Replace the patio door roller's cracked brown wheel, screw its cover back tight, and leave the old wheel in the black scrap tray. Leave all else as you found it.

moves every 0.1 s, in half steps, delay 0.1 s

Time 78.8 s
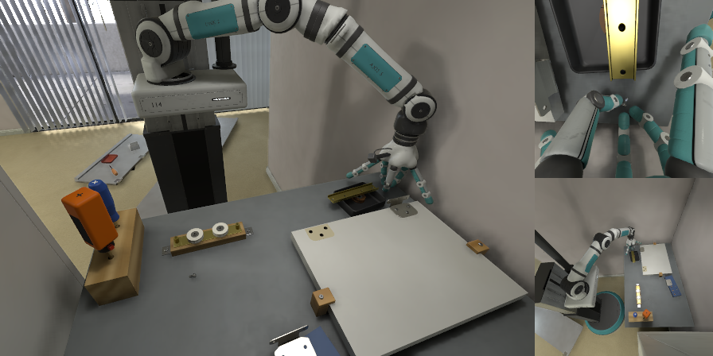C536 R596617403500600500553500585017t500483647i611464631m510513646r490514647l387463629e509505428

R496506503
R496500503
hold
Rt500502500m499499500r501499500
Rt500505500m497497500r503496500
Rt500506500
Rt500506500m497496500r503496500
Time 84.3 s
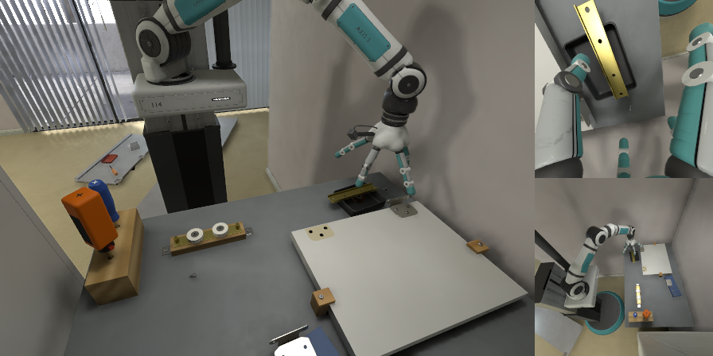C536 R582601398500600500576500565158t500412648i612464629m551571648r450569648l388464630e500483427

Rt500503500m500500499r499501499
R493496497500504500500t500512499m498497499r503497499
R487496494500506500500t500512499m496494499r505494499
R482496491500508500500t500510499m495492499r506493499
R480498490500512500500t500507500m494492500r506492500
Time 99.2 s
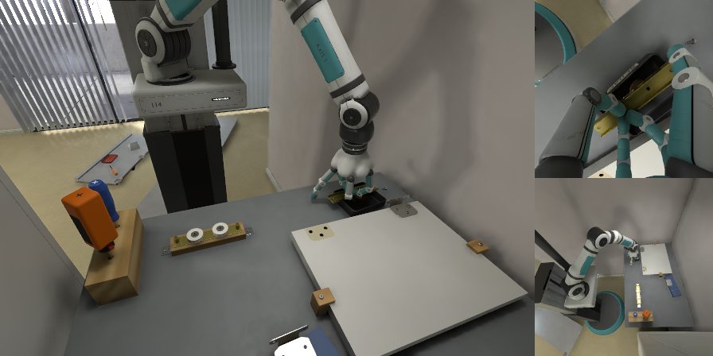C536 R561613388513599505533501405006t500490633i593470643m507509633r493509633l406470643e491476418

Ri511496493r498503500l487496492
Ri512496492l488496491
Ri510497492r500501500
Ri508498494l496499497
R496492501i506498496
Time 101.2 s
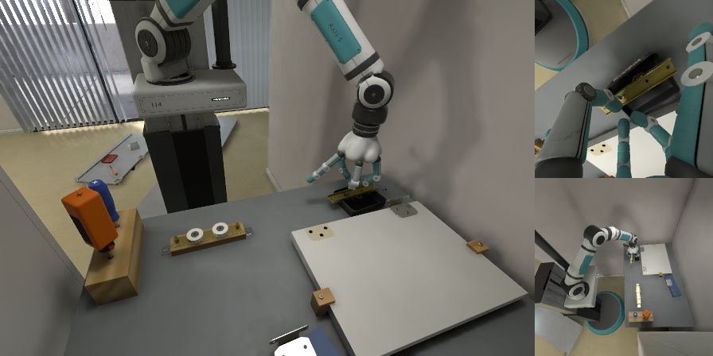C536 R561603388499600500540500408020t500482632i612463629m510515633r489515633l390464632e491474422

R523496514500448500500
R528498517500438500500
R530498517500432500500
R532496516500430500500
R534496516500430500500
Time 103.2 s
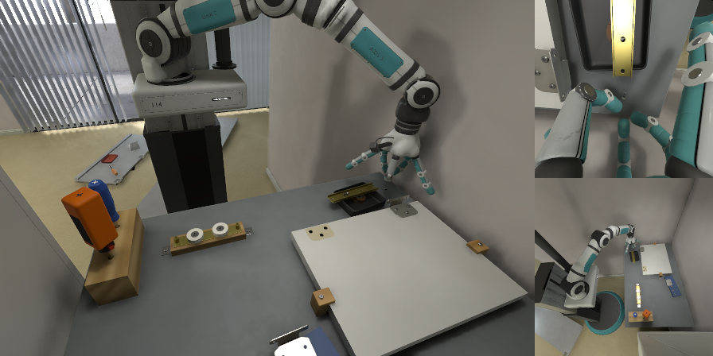C536 R594608403500600500550500587020t500482633i612463629m510515633r489515633l390464632e507497428

hold
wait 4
R498506502500498500500
R500516502
R500524502
R498526500
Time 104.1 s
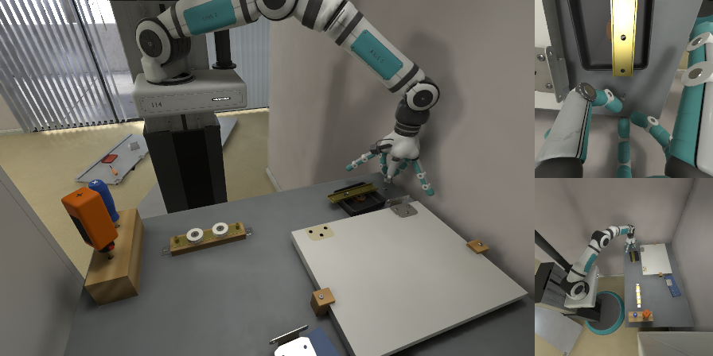C536 R595610403500600500549500587020t500482633i612463629m510515633r489515633l390464632e508499428

R498528500500498498500
R498526500
R496526501
R496526501
R498522502
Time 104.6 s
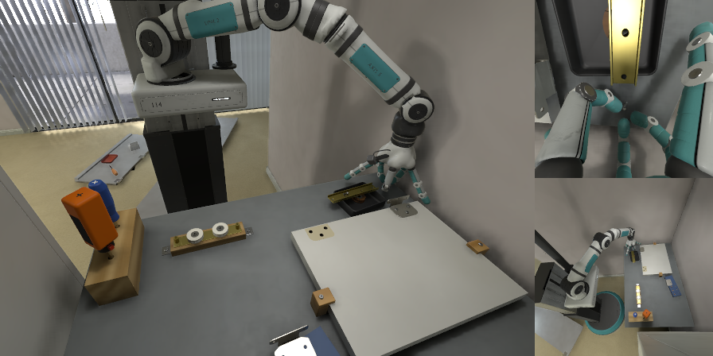C536 R595618403500600500548500588020t500482633i612463629m510515633r489515633l390464632e509504428

R496518503
hold
R498500500
hold
hold
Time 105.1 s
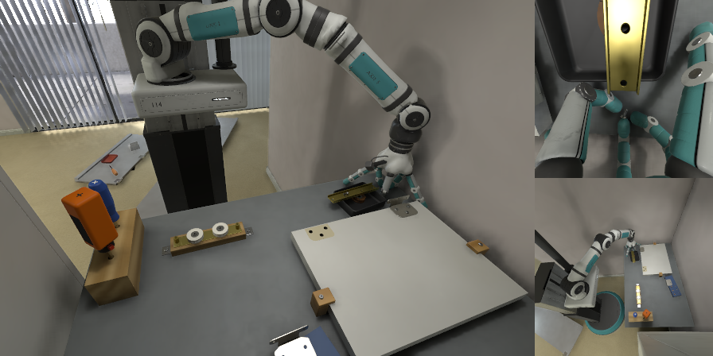C536 R595622403500600500548500587020t500482633i612463629m510515633r489515633l390464632e510507428

Rt500502500m499498500r501499500l498499497
Rt500505500m497495500r503496500
hold
Rt500505500m497495499r503496500
Rt500505500m496495499r503496500
Rt500505500r503496500
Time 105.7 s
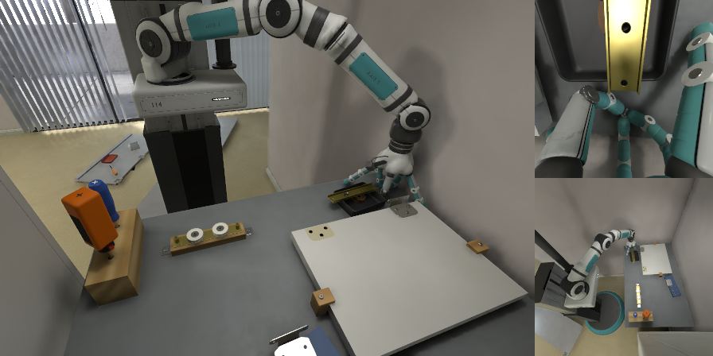C536 R595622403500600500548500587010t500487633i612463629m508510633r492511633l391465633e510507428

Rt500505500m497496500r503496500
Rt500501499m499499499r501499499
Rt500503496i497501503m498498497r502498496l498499498
Ri494502505l501500501
R496496501i494502505l503501503
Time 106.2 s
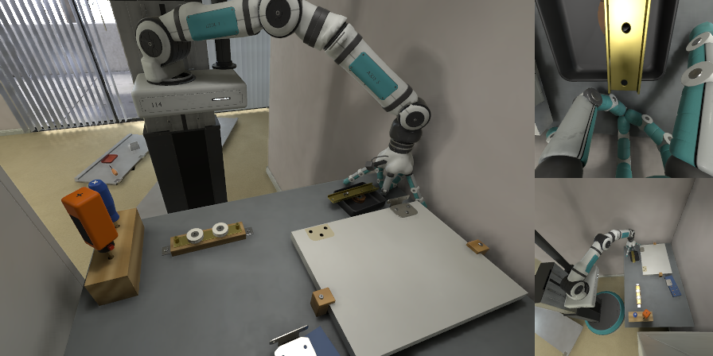C536 R595622403500600500548500587004t500490633i612464630m506507633r493509633l392465633e510507428

R496488501i494502505r502498498l504501503
R496482503i494502505l504502503
R498480502i494502504l503501502
R498480500i494502504m499499499l504502503
R496478501i494502504l505502503
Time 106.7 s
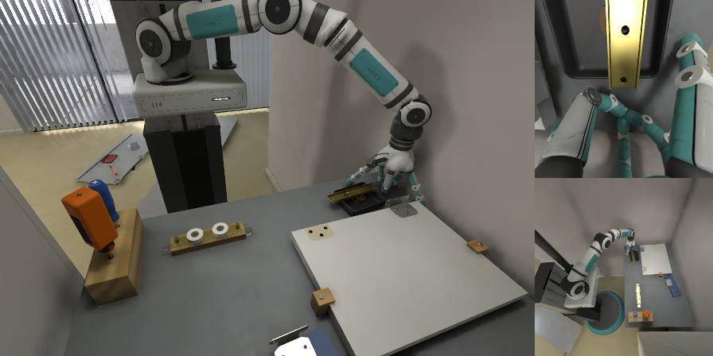C536 R595620403501600500548500587004t500491632i603467637m506507632r493509632l397467637e509505428

R496480501i494502504l505502503
R498486502i494502504l504501502
Rl505501502
hold
hold
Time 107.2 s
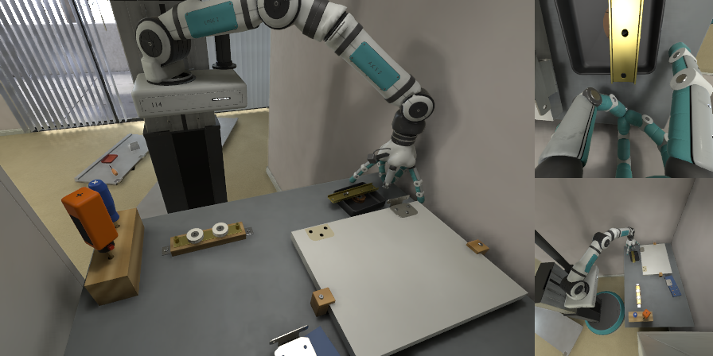C536 R595616403500600500548500587004t500491632i594469643m506507632r493509632l404469641e509503428

R496488501
R496474501
R498456500
R496448501500504500500
R489452498500518502500
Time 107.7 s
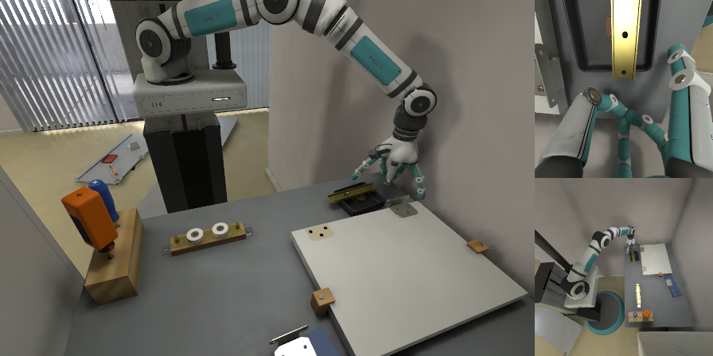C536 R595612403501600500548500587004t500491632i594470643m506507632r493509632l406469642e508500428

R482464493500534502500
R475478489500550500500
R471488487500560500500
R467492486500566500500
R469494486500568500500
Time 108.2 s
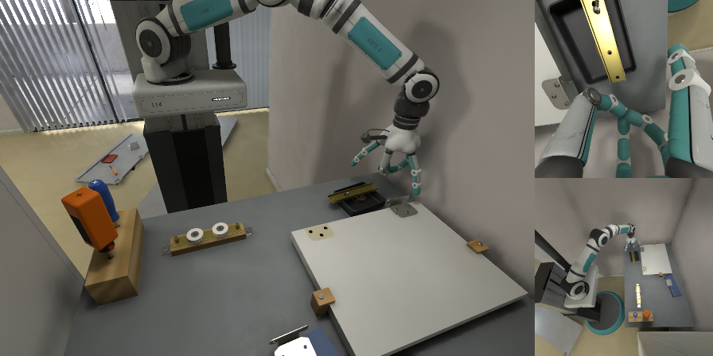C536 R590604401500600500576500565004t500491632i594470643m506507632r493509632l406469642e504492428

R471496487498568502500
R471500489498568502500
R474500491498568502500
R474500491498568502500
R476502492496568503500
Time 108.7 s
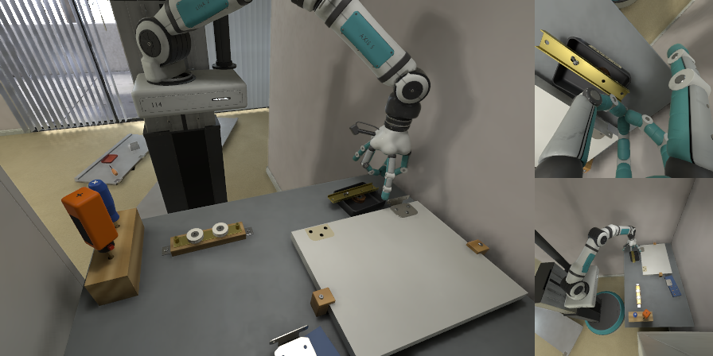C536 R583603397499600500600501506004t500491632i594470643m506507632r493509632l406469642e501487426

R478502492494568503500
R478504494494568503500
R478504494494568503500
R480504494494568503500
R481506496494568503500
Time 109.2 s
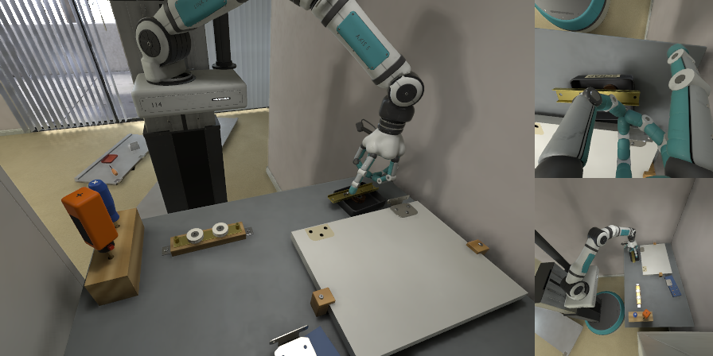C536 R577605395495600497583503444004t500491632i594470643m506507632r493509632l406469642e500485425

R481508496493568503500
R481506496492568502500
R481506496492566502500
R480504494492562502500
R485504495492552502500
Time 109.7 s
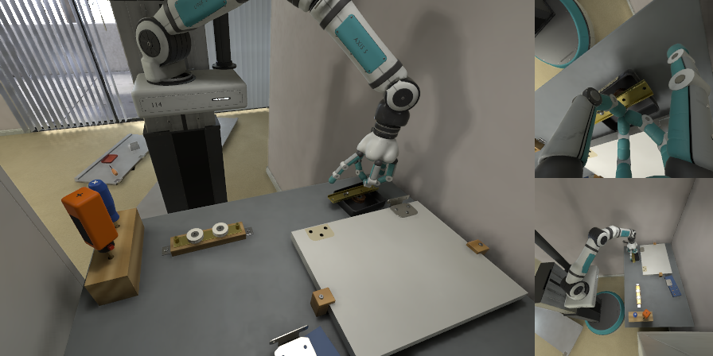C536 R573607393490599496533499406004t500491632i594470643m506507632r493509632l406469642e500486425

R487502498494540501500
R492502500496528501500
R494500499496516501500
R496498499498508500500
hold
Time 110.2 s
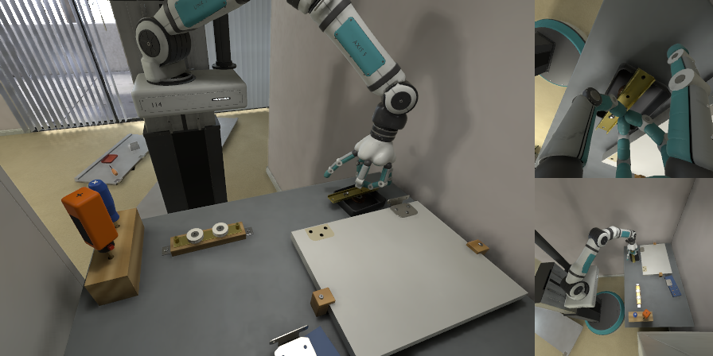C536 R570609392487599495500495400004t500491632i594470643m506507632r493509632l406469642e501486424

hold
hold
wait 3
R496504503
R496510501
R498512500
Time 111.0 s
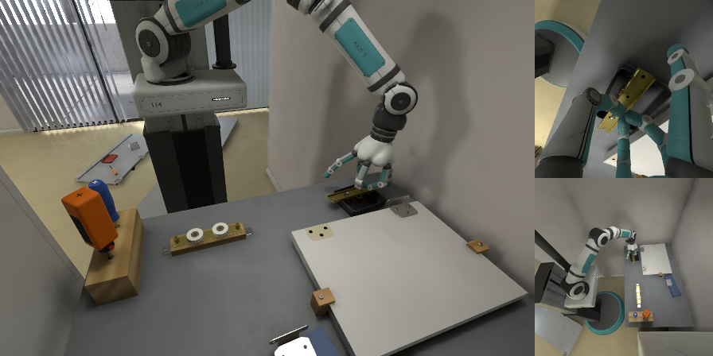C536 R570610392487599495498495400004t500491632i594470643m506507632r493509632l406469642e501487424

R498512500
R498512500
R498508500m499499500l500500501
hold
hold
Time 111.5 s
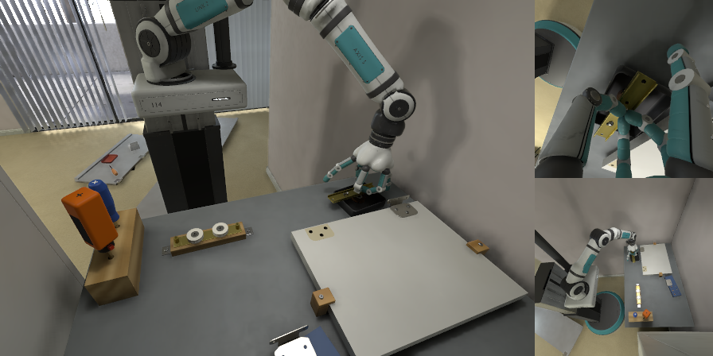C536 R570613392487599495498495400004t500491632i594470643m506507632r493509632l406469642e502489424

hold
hold
hold
Rt500501499m499500500r501499499
Rt500499500m500501500r500501500
Rm501501500r499501500
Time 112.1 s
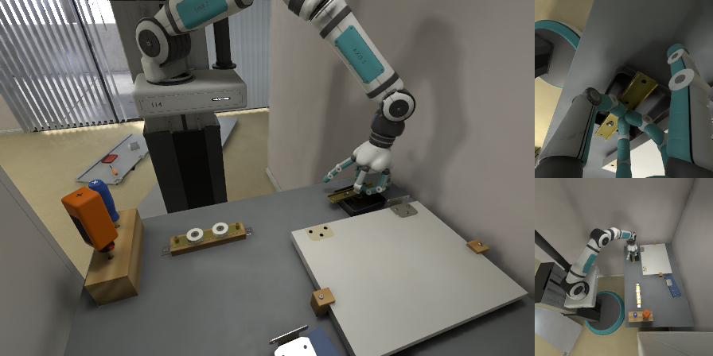C536 R570613392487599495498495400004t500490632i594470643m506507632r493509632l406469643e502489424

Rt500499500r499501500
Rt500497500i505498497m502503500r498502500l494498497
Rt500496500i512496492m502504500r498503500l488496492
Rt500496500i513496491r499502500
Ri512496491l494498495
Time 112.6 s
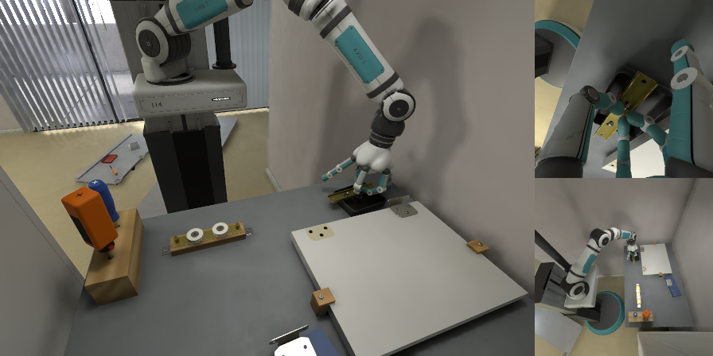C536 R570613392487599495498495400011t500487632i601467639m508511632r491512632l398467639e502489424

Ri509497493l494498495
Ri506498495
R496492503
R496486503500500498500t500498500i501500499m502502500r499502500l490497491
R496480501501500496500t500494500i502500498m504505500r497505500
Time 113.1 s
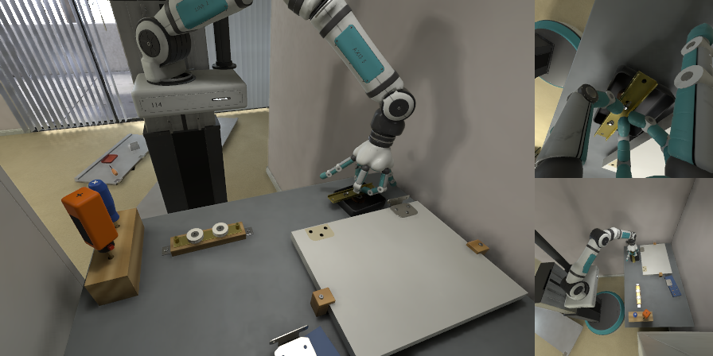C536 R570612392487599495498495400014t500485632i611464631m508512632r491512632l395466636e502489424

R498474500503500493500t500491500i502499498m506507500r495507500l493498494
R496470499504500489500t500490500i503499497m506509500r494509500
R496468501507500484500t500492500m505507500r495507500l497499497
R496474501505500485500i501500499l499500499
R496482501504500489500i501500499m502502501
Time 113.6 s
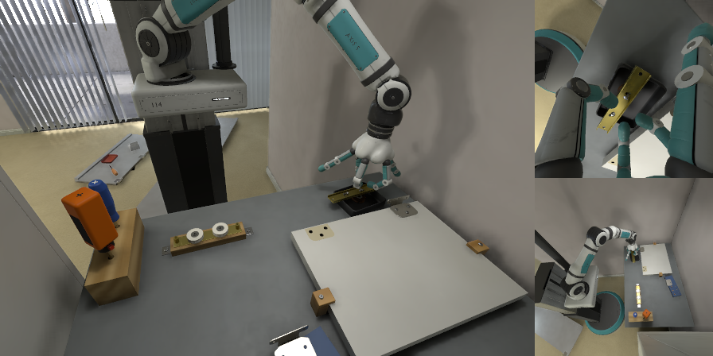C536 R570606392497600499498499400037t500473632i612464630m515521632r485522632l388464630e497481424

Rl498500498
R498496500i502499498
Rl497499497
hold
hold
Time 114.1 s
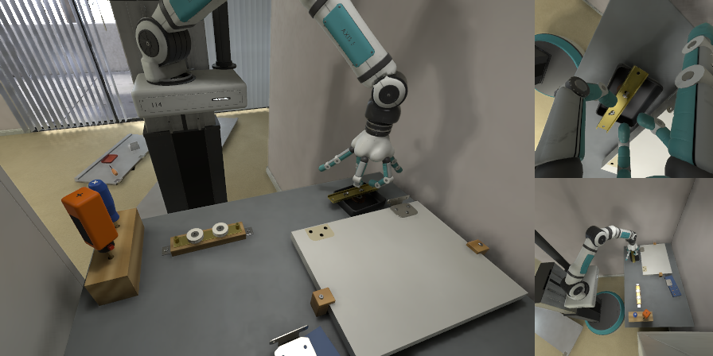C536 R570604392500600500498500400040t500472632i613463629m517523633r484523632l388464630e495479423

Rl498499498
hold
R496498503
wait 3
Rl501500500
hold
hold
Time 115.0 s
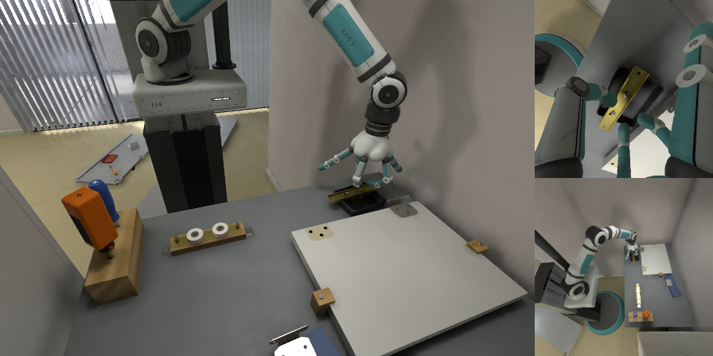C536 R570604392500600500498500400040t500472632i613463629m517523633r484523632l388464630e495479423

R498494500500496500500t500497500m502503500r497503500l496499497
R500490500500492500500t500493504m504506504r495506504l496499496
R504486501500484500500t500491507m505508507r494508507
R506484501500480500500m504506506l499500499
R504486499500482500500r498503504
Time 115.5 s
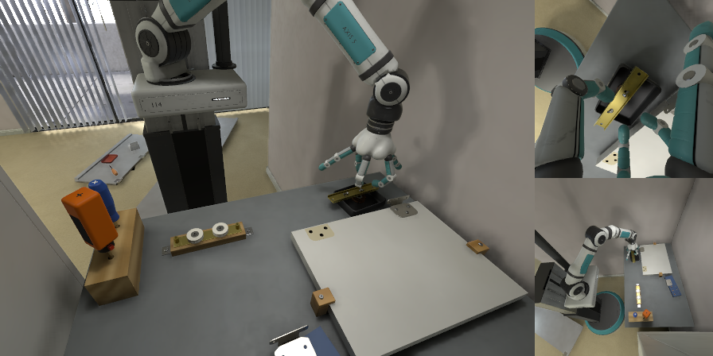C536 R571602392500600500507500400056t500464637i613463629m521529638r479529637l387464629e495478423

R502490500500488500500
hold
hold
hold
hold
Rt500499501
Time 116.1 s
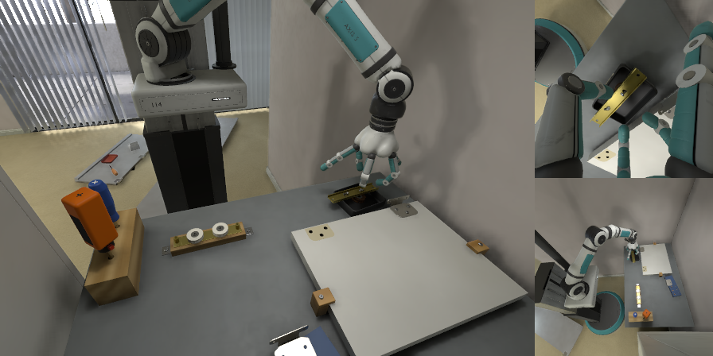C536 R572601392500600500514500401060t500462639i613463629m522531639r478531640l387464629e495478424

Rt500493504m504506504r496505503
Rt500476510m513518509r489516508
Rt500463509m521529509r477532509
Rt500460503m525535503r477532504
Rm518525499r481526499
Rt500484497m511515497
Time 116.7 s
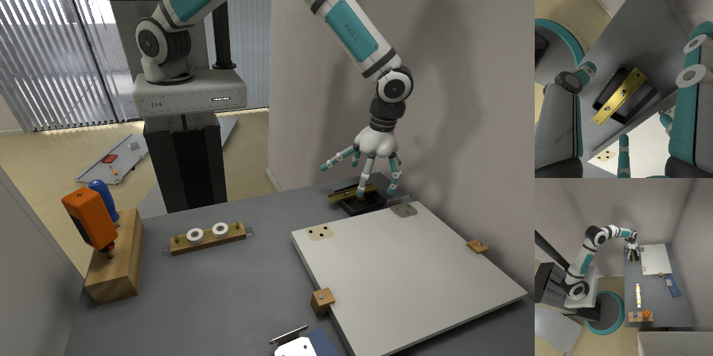C536 R572601392500600500514500401141t500420649i613463629m546564649r455563649l387464629e495478424

Rr495507498
Rm502502499
hold
Rt500502500
R498498500500498500500t500506500m498497500r502497500
